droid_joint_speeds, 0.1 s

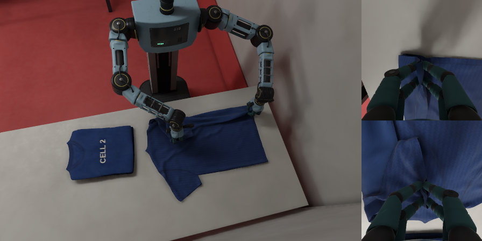R joints 81 14 -96 67 80 -75 54, 565 -52 73, 10 0 -99, 99 0 10, 0, tips 19 -6 132, 19 9 132, -19 14 130, -19 -2 130. L joints 72 66 -87 81 -95 75 16, 493 424 54, 0 0 -100, 100 0 0, 0, tips 19 6 132, 19 -10 132, -19 -9 133, -19 7 132. Torso joints 711. Base. Camera 966 -187 1362, -36 13 -93, 22 97 5

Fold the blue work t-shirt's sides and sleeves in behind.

[0.00, 0.02, 0.01, 0.03, -0.01, -0.01, 0.01, 1.00, 0.000, 0.000, 0.000, 0.000, 0.000, 0.000, 0.000, 0.000, 0.000, 0.000, 0.000, 0.000, 0.00, 0.00, 0.00, -0.01, 0.00, 0.00, 0.00, 1.00, 0.000, 0.000, 0.000, 0.000, 0.000, 0.000, 0.000, 0.000, 0.000, 0.000, 0.000, 0.000, 0.000, 0.000, 0.000, 0.00]
